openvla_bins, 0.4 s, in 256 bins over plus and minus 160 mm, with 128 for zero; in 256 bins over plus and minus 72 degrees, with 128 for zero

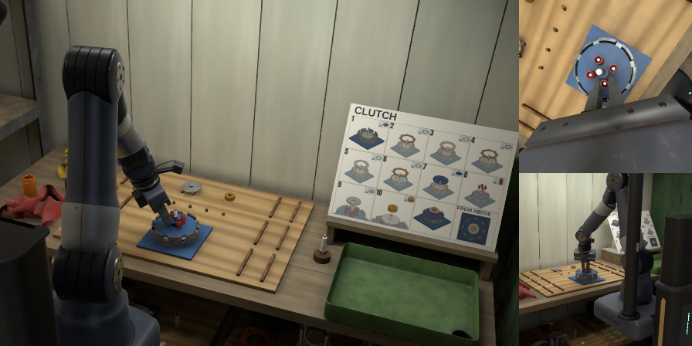R -236 115 1520, 27 74 62, 47 46 -75, 14. Base. Camera 938, 6 -87 -49

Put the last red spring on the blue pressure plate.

128 132 130 128 128 128 25 128 128 128
